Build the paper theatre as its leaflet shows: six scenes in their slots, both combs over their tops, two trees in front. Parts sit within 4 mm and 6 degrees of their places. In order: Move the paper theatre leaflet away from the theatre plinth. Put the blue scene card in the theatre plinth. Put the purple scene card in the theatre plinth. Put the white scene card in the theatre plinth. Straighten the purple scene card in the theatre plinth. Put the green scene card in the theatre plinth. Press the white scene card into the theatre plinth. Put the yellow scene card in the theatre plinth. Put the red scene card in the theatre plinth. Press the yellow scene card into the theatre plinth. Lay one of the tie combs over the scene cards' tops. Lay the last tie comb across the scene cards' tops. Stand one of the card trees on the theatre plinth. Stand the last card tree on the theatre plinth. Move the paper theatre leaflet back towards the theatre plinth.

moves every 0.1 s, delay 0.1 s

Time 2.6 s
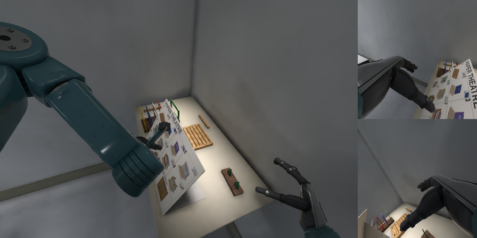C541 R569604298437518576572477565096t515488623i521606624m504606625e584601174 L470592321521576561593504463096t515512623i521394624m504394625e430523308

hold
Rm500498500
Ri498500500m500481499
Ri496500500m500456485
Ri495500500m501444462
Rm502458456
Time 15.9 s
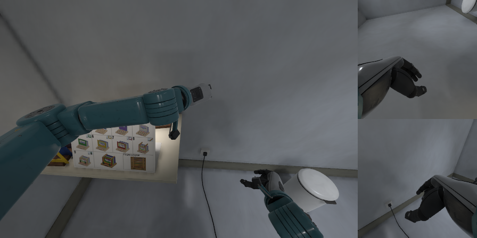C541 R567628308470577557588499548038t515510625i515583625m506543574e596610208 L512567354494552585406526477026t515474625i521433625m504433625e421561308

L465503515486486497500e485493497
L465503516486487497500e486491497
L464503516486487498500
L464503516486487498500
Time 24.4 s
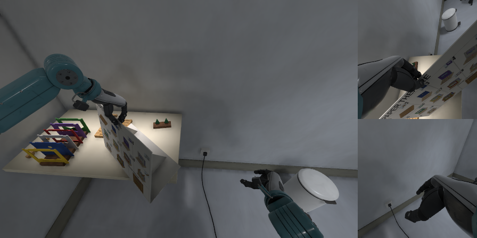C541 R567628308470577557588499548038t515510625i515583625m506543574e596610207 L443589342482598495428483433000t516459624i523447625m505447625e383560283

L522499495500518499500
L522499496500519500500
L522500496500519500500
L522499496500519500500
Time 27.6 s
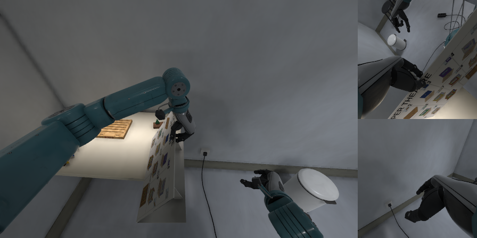C541 R567628308470577557588499548038t515510625i515583625m506543574e596610208 L496601334452586514414450510000t520461625i527449624m504450624e434563310

Rt500508500i500492500 Lt498493498i497504498m500502499
Rt500511500i500488500 Lt500501500i500499500m500499500
Rt500511500i500488500 Li501498500
Rt500510500i500489500 Lt500501500i501498500m500498500
Rt500510500i500494500 Lt500501500i501498500m500497500
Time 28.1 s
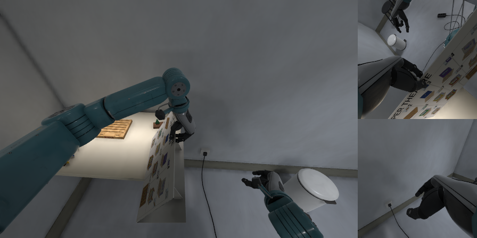C541 R567628308470577557588499548023t515519625i515572626m506543574e596610207 L496601334452587514414450510000t521464626i528447624m504449624e434563310

Rt500500499 Lt498504499i500494500m500493500
Rt500504499i501492499m500500498 Lt496510499i497488501m500487501
Rt500503500i500498500m500500501 Lt495510499i496488501m500487501
Rt501504500i501497499m500501500 Lt496507499
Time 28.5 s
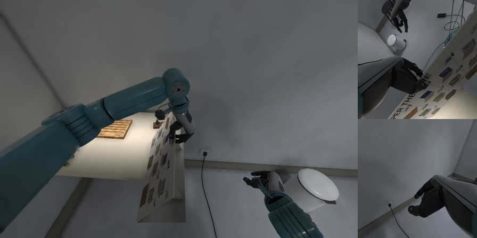C541 R567628308470577557588499548014t515525624i515565625m506543574e596610207 L496601334452587514414450510011t519468625i528441624m504442624e434563310

Rt500500501i500502500m500500501 Lt498502500i497497501
Rt500501500 Lt499500500i497499500
Lm500499500
hold
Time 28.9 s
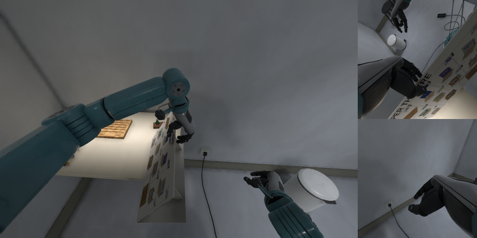C541 R567628308470577557588499548010t515528625i516563625m506544574e596610208 L496601334452587514414450510026t515474625i523433626m504433625e434563310

hold
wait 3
L501498500
L506489499
L510479497e509485504
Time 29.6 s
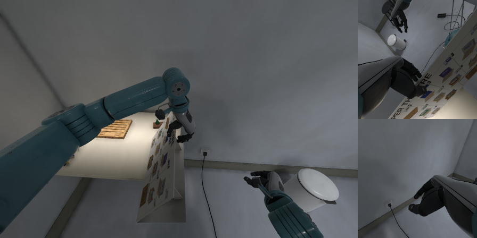C541 R567628308470577557588499548009t515529624i516564625m506544574e596610207 L496600334452587514414450510026t515474625i522433625m504433625e434563310

L503472496
L492470497499499499500
L481477496497499496500
L475486493495498492500
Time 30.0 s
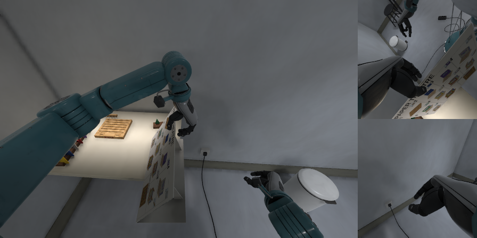C541 R567628308470577557588499548009t515529624i516564625m506544574e595610208 L496589333453587513413452510026t515474624i522433625m504433625e435557311

L473492489493498488500
L474494487491497485500
L474494486491497484500
L474495486491497484500
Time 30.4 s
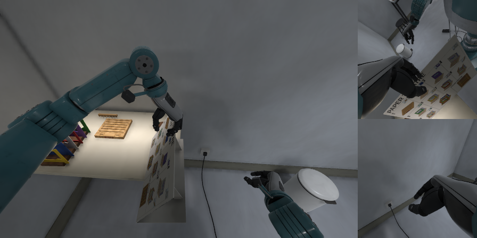C541 R567628308470577557588499548009t515529624i516564625m506544574e596610207 L484585327473596501404473511026t515474625i522433625m504433625e416561306

L474495486490497484500
L475496486490497484500
L475496486491497484500
L474496485491497484500
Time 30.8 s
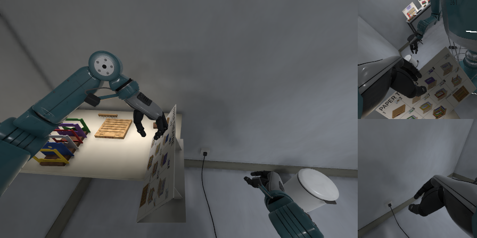C541 R567628308470577557588499548009t515529624i516564625m506544574e596610207 L474583320497599487400498509026t515474625i522433625m504433625e399567296

L474496485490497484500
L474496486490497484500
L475497486490497484500
L475497485491497484500
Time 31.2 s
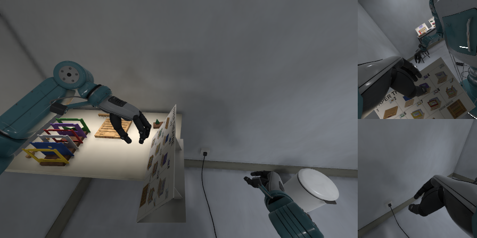C541 R567628308470577557588499548009t515529624i516564625m506544574e596610207 L464581313522594474403523503026t515474625i522433625m504433625e386571283

L475498485491497484500
L475499485490497483500
L476502484490497483500e478492464
L477505483491497484500
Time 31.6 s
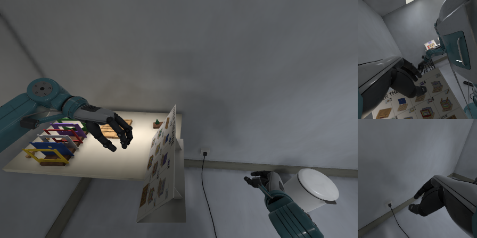C541 R567628308470577557588499548009t515529624i516564625m506544574e596610207 L456580307543584465410544495026t515474625i522433625m504433625e378570271

L479510481491497486500
L481515480491496489500e487492469
L487518481492495497500e489487475
L492520482493494504500e490482479
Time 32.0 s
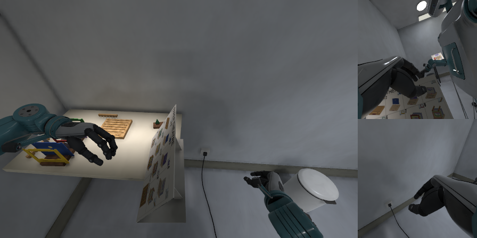C541 R567628308470577557588499548009t515529624i516564625m506544574e596610207 L448585299559569459420558483026t515474625i522433625m504433625e370566256

L495522482494494508500e493488480
L497531478493493510500e498509473
L497540474492492511500e501521465
L497545471492490512500e502516464
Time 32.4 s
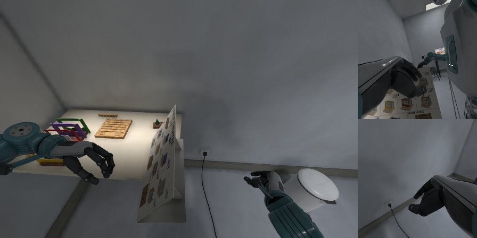C541 R567628308470577557588499548009t515529624i516564625m506544574e596610207 L446596291555572458417546470026t515474625i522433625m504433625e367563246

L498546471492490512500
L498546472492491512500
L498546473493491512500
L498546472493491512500e502499478
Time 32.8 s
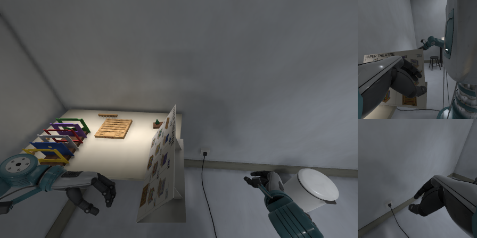C541 R567628308470577557588499548009t515529624i516564625m506544574e596610207 L444618277548577457416525452026t515474625i522433625m504433625e369569229

L498546472492491512500e500495484
L498546472492490512500e500495488
R501499501 L497546472493490512500
R505493508502496500500 L497546472493491512500
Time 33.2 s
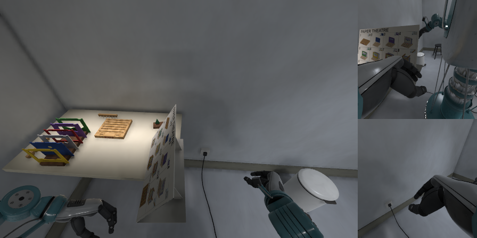C541 R567628308470577557588499548009t515529624i516564625m506544574e596610207 L444636267541579454421507440026t515474625i522433625m504433625e369567224

R510486518504492501500 L498546472493491512500
R515482526506489502500 L498546473493491512500e501504504
R518478530507487502500 L498545473492490512500
R518475531507486502500 L497545473492490512500
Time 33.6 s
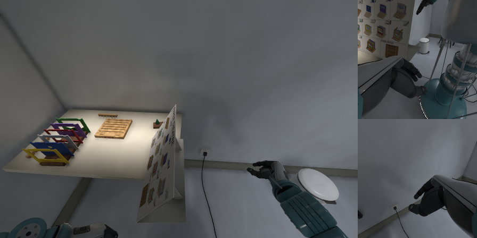C541 R573621318460572557580497560009t515529624i516564625m506543574e606605212 L442658253534580450432484429026t515474625i522433625m504433625e370570223

R518473530507486502500e533473517 L497546472493490512500
R515469526508485502500e532469515 L497546472493491512500
R511465521508484502500e530466512 L498546473493491512500
R504460512507484500500e528464510 L498547473493491512500
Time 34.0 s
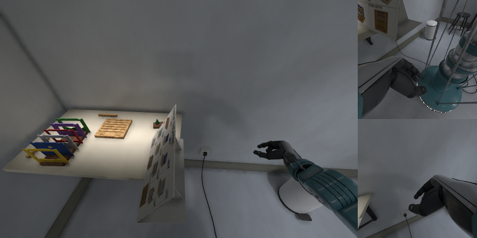C541 R578607329446564554565491576009t515529624i516564625m506543574e619592219 L441678241528579445447465423026t515474624i522433625m504433625e378581214

R498458504506485497500e525462508 L497547472493491512500
R492458498506486496500e522463505 L497546472492491512500
R489459493505486496500 L497545473493491512500
R488460491504487496500 L497538478494492510500
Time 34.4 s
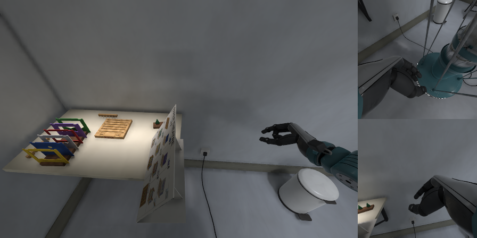C541 R576592329439563548549483585009t515529624i516564625m506543574e626580222 L440695231523577440462450422026t515474624i522433625m504433625e387590206

R487460491504487497500 L498528483496494508500
R489466492504489497500 L499519489497496506500
R492474494503491498500 L499512493498498504500
R496485497502495499500 L500506497
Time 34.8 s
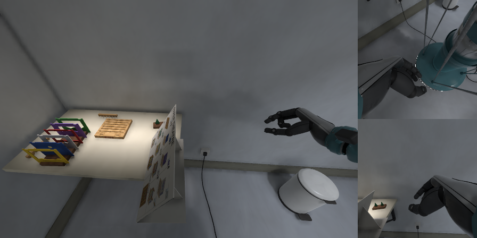C541 R571576325435564541533476591009t515529624i516564625m506543574e632566222 L439706224520575437474442423026t515474625i522433625m504433625e397597202

R498495499 L500502499
hold
R500500500
hold
B500505502
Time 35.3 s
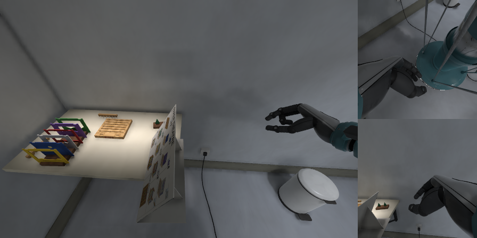C541 R570574325434564540530475592009t515529624i516564625m506543574e633564222 L439707223520575437475442423026t515474625i522433625m504433625e399598202

B499516506
B498529510
B497541514
B496550517
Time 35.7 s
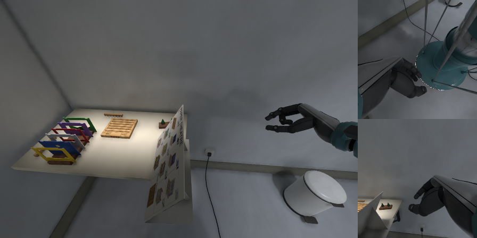C541 R570574325434564540530475592009t515529624i516564625m506543574e634563221 L439707223519575437475442423026t515474624i522433625m504433625e400598202

B495556520
B495560521
B495562522
B495561522
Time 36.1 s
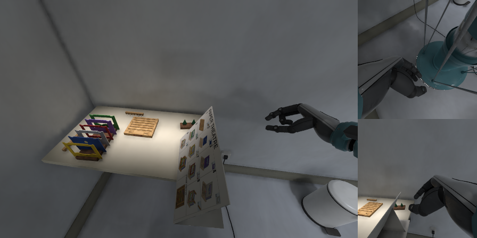C541 R570574325434564540530475592009t515529624i516564625m506543574e636564221 L439707223520575437475442423026t515474625i522433625m504433625e402598202

B495558520
B495551518
B496543515
B498533511
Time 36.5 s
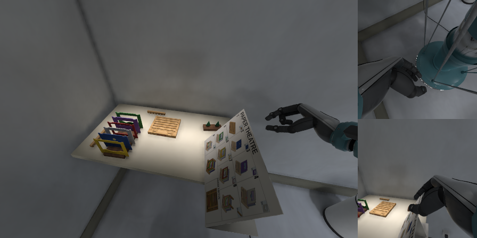C541 R570574325434564540530474592009t515529624i516564625m506543574e636564221 L439707223520575437475442423026t515474624i522433625m504433625e401598202

B499521507
B499509504
B502505506
B506512514
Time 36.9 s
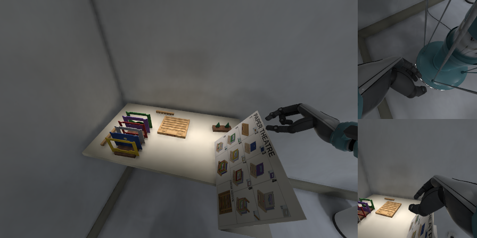C541 R570574325434564540530474592009t515529624i516564625m506543574e633564222 L439707223520575437475442423026t515474624i522433625m504433625e399598202

B510525526
B513537537
B516546546
B518552553
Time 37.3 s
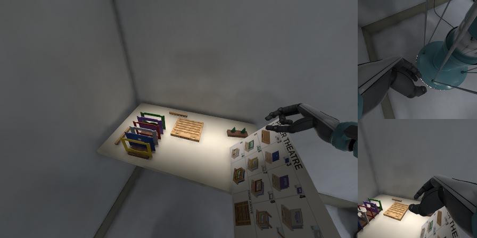C541 R570574325434564540530475592009t515529624i516564625m506543574e635564219 L439707223520575437475442423026t515474625i522433625m504433625e401598202

B520557558
B520560561
B520561562
B520559561
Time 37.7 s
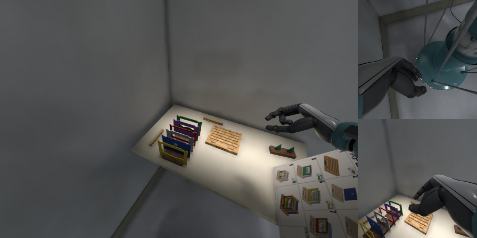C541 R570574325434564539530475592009t515529624i516564625m506543574e636564217 L439707223520575437475442423026t515474625i522433625m504433625e401598202

B520556558
B518550552
B515543545
B512535536
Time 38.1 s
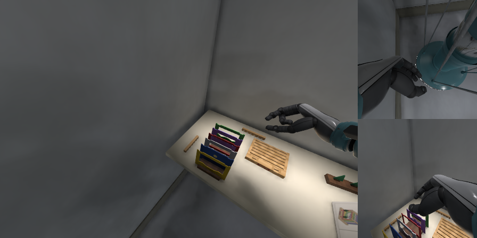C541 R570574325434564539530475592009t515529624i516564625m506543574e635564218 L439707223520575437475442423026t515474625i522433625m504433625e401598201

B509525526
B505514515
hold
hold
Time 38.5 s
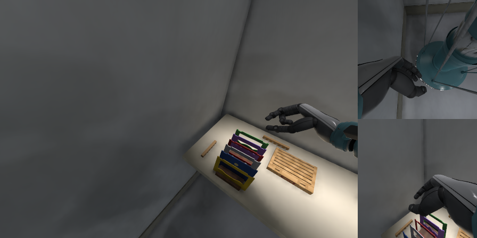C541 R570574325434564540530475592009t515529624i516564625m506543574e633564222 L439707223520575437475442423026t515474624i522433625m504433625e399598201

hold
hold
hold
hold
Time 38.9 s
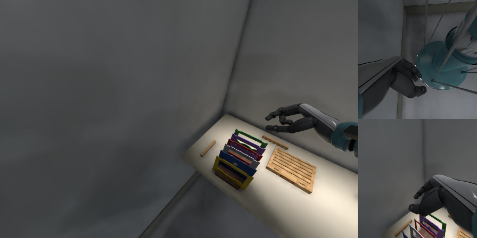C541 R570574325434564540530475592009t515529624i516564625m506543574e633564222 L439707223520575437475442423026t515474625i522433625m504433625e399598201

hold
R498512501498503499500
R496525502495507499500
R495537503493512499500
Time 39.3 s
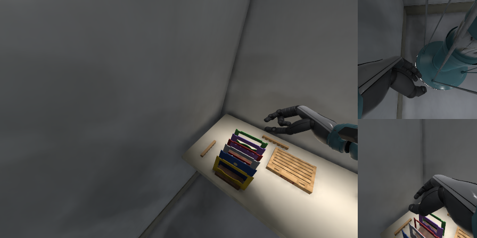C541 R570577325436565540533476591009t515529624i516564625m506543574e632565223 L439707223520575437475442423026t515474624i522433625m504433625e399598202

R494545504492515498500
R493550504491516498500
R492551504490515497500
R492551504490515497500
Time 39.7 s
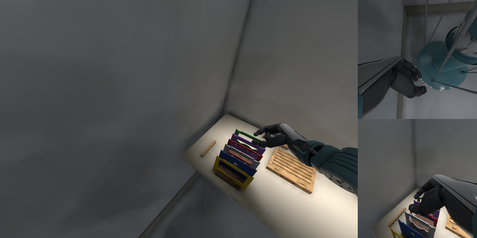C541 R568597327446572544551486585009t515529624i516564625m506543574e625582227 L439707223520575437475442423026t515474624i522433625m504433625e399598201

R493551505490516497500e470536512
R493550504490516498500e469532511
R493547504491515498500e469528510
R495539503494510498500e477520505
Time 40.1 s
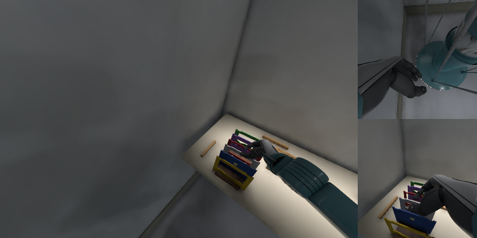C541 R565621329460580544571497571009t515529624i516564625m506543574e609601232 L439707223520575437475442423026t515474624i522433625m504433625e399598201

R497528502497505498500e486511500
R499515500499502499500e494505499
R500505500
hold
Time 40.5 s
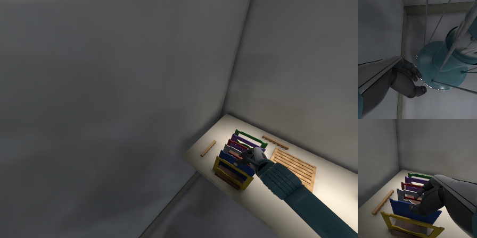C541 R564628329463582544574497567009t515529624i516564625m506543574e605604232 L439707223520575437475442423026t515474624i522433625m504433625e399598202

hold
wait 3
R501507500t500505500i500496500
R502513500500501501500
R502513500t500505500i500496500
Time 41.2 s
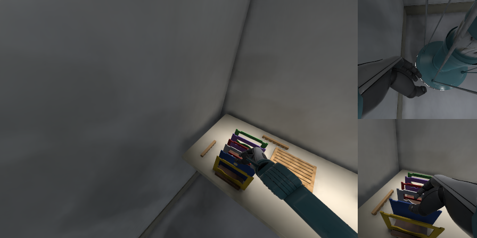C541 R564629329463582544574497567008t515530624i516563625m506543574e605604232 L439707223520575437475442423026t515474624i522433625m504433625e399598201

R501509500t499504500i500496500
Rt499504500i500496500
Rt500504500i501496500
Rt500505500i500495500
